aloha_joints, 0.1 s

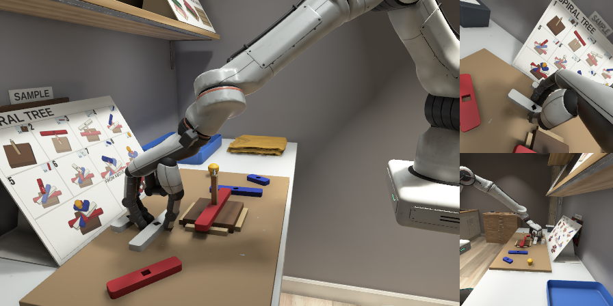R joints -39 38 88 -52 34 60, 660 414 42, 0 0 -100, 100 9 0, 30, tips 21 43 178, 34 96 178, 9 92 178, -14 57 94, -30 56 85. Torso joints 522. Base. Camera 310 901 354, 35 -90 -28, -93 -36 0
[-0.682, 0.668, 1.536, -0.914, 0.589, 1.044, 0.22, 0.021, 0.043, 0.178, 0.034, 0.096, 0.178, 0.009, 0.092, 0.178, -0.014, 0.057, 0.094, -0.030, 0.056, 0.085, 0.522, 0.000, 0.000, 0.000]

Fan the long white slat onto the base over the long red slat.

[-0.682, 0.671, 1.537, -0.925, 0.586, 1.056, 0.10, 0.021, 0.051, 0.177, 0.034, 0.096, 0.178, 0.009, 0.092, 0.178, -0.014, 0.057, 0.094, -0.030, 0.056, 0.085, 0.522, 0.000, 0.000, 0.000]
